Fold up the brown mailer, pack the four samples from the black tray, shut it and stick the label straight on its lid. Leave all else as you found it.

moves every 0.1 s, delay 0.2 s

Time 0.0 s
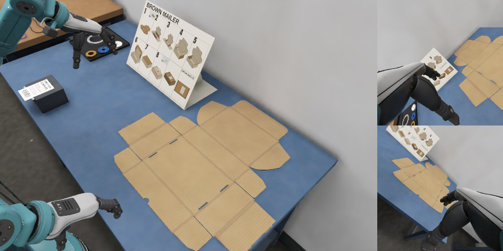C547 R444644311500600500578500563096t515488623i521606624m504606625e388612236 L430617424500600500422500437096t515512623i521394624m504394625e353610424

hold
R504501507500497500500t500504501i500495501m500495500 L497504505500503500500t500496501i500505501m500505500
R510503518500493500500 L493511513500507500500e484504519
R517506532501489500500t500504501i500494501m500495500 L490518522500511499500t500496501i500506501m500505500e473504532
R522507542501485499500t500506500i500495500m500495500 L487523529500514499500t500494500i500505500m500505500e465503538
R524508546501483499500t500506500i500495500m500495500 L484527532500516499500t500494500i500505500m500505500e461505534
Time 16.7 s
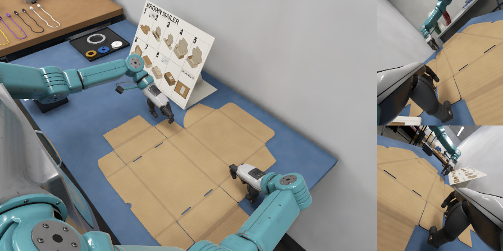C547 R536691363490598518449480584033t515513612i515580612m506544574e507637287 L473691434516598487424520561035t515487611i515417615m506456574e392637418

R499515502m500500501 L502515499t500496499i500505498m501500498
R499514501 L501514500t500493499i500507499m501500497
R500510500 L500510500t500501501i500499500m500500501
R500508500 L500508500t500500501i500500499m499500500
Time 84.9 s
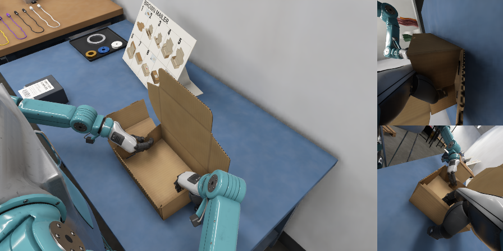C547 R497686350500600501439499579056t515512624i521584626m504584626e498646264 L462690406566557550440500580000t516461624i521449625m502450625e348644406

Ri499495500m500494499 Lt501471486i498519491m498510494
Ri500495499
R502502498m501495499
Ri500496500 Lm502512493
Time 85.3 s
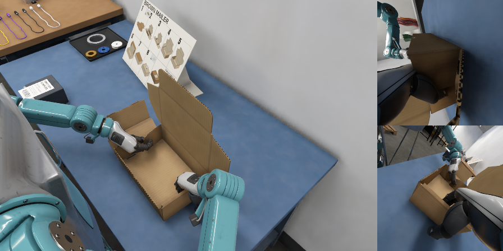C547 R497686350500600501439499579054t515512624i521582626m504582626e498646264 L462690406566557550440500580000t516461624i521449625m504450625e348644406

R503503500
R504504507
R505506513
R506507515 Lm497511494
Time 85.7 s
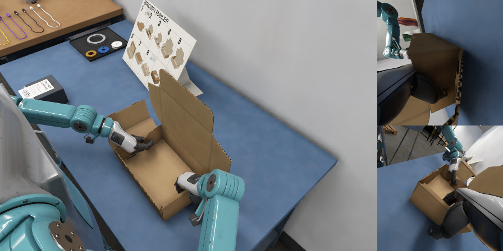C547 R497687350500600501439500579052t515512624i521580625m505580625e498646265 L462690406566557550440500580000t516461624i521449625m508450625e348644406

R505506513
R503503508i501499500m499500500
Ri501500500
Rm499501500
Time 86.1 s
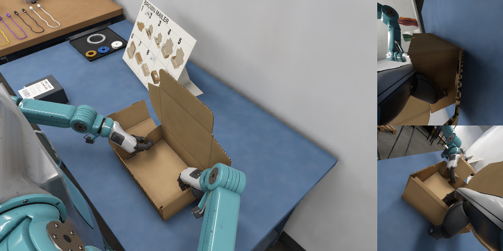C547 R499689356500600500439500579051t515512624i521579625m505578625e498647271 L462690406566557550440500580000t516461624i521449625m505450625e347644406

Ri500501500
Rt500502501i500499500m500500501
Rt500506501i499499500
Rt500505500i499500500m501500500
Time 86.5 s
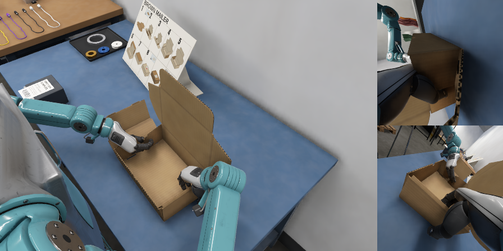C547 R499689356500600501439500579052t515513624i522580625m504579625e498647271 L462690406566557550440500580000t515461624i521449625m505450625e347644406

Rt500505500
Rt500505500
hold
Rt500504500
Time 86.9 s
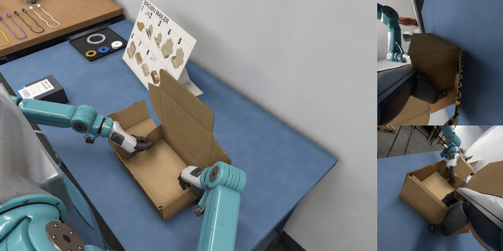C547 R499689356500600501439500579046t515519625i521580625m504580625e498647271 L462690406566557550440500580000t515461624i521449625m505450625e347644406

Rt500504500
Rt500504500 Lt503471486m500512493
Rt500504500
Rt500504500
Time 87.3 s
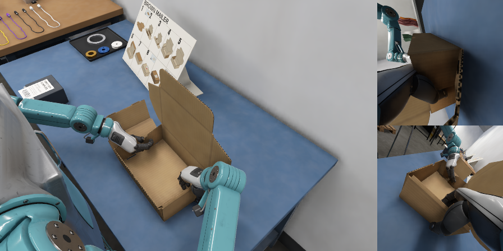C547 R499689356500600501439500579040t516524625i521580625m504580625e498647271 L462690406566557550440500580000t516461624i521449625m505450625e347644406

Rt499504500
Rt499504500
Rt500504500
Rt500504500
